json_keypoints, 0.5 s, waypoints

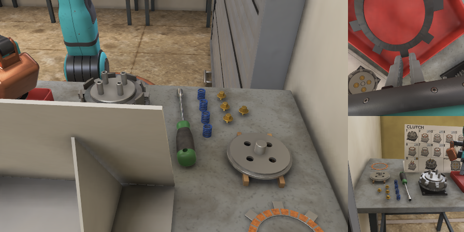R 616 -5 59, 0 0 -100, -81 58 0, 13. Camera 1064 285 391, -79 2 -61, 3 100 0
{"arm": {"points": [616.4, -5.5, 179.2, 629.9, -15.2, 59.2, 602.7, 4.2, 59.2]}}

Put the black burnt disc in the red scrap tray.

{"arm": {"points": [615.6, -4.9, 156.9, 623.9, -10.5, 37.0, 607.6, 1.1, 36.9]}}
